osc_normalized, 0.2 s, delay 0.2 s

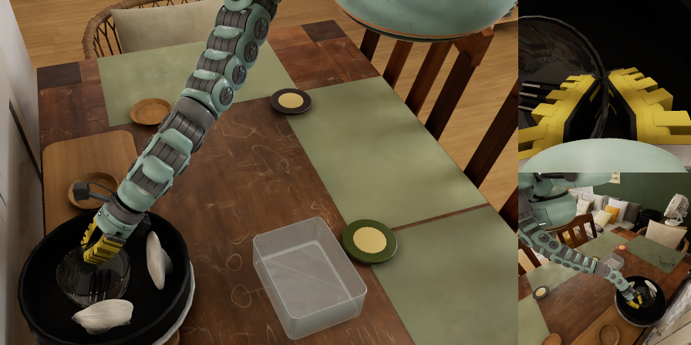R 380 531 90, 39 60 -70, 76 -64 -12, 1. Camera -147 904 871, 32 -63 -71, -89 -45 1

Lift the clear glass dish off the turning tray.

[-0.005, -0.001, 0.193, 0.000, 0.000, 0.000, 1.00]
